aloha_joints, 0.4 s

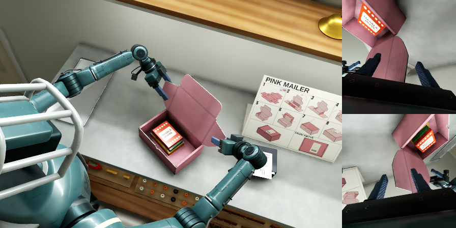R joints 54 18 -15 58 68 -90 -41, 633 -169 177, 19 70 -69, -81 51 29, 58. L joints 59 25 -39 57 85 -76 -38, 639 151 156, 22 -68 -70, 81 53 -26, 86. Torso joints 422. Base. Camera 70 -401 1186, 41 37 -84, 75 -66 7
[1.023, 0.441, -0.674, 0.988, 1.476, -1.330, -0.661, 0.78, 0.951, 0.315, -0.269, 1.004, 1.183, -1.578, -0.707, 0.53, 0.422, 0.000, 0.000, 0.000]

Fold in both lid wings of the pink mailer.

[1.023, 0.441, -0.673, 0.989, 1.475, -1.329, -0.661, 0.78, 0.941, 0.270, -0.291, 0.960, 1.156, -1.519, -0.726, 0.53, 0.422, 0.000, 0.000, 0.000]
